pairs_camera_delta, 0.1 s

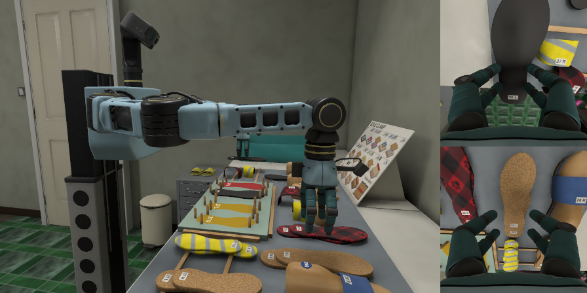R 201 154 572, 1 98 18, -17 18 -97, 50, tips 19 -33 131, 19 33 131, -19 33 131, -19 -33 131. L 114 44 1352, 1 99 17, -16 17 -97, 39, tips 18 28 131, 19 -27 131, -19 -27 131, -19 25 131. Base. Camera 366, 0 -99 -17

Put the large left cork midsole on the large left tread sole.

R: position x=+1 y=+16 z=+3 rotation rx=+0.0 ry=+0.0 rz=-0.1 grip=+1 thumb thumb_x=+0 thumb_y=+0 thumb_z=+0 index index_x=+0 index_y=+1 index_z=+0 middle middle_x=+0 middle_y=+1 middle_z=+0 ring ring_x=+0 ring_y=-1 ring_z=+0 | L: position x=-7 y=-40 z=-52 rotation rx=+0.1 ry=+0.0 rz=+0.3 grip=-15 thumb thumb_x=+0 thumb_y=-21 thumb_z=-7 index index_x=+0 index_y=+32 index_z=-13 middle middle_x=+0 middle_y=+32 middle_z=-13 ring ring_x=+0 ring_y=-30 ring_z=-13 | base forward=+0 left=+0 turn_left=+0.0
